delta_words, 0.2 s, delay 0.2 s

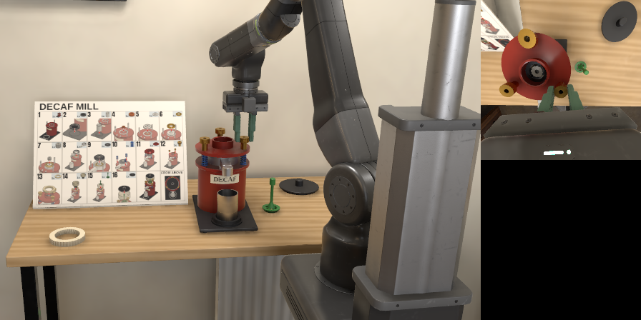R 24 436 1506, 0 100 0, 97 0 25, 26. Base. Camera 652, 1 32 95, 100 -3 0

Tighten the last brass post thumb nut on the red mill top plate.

R right 0 cw 51 close 10 B500500500
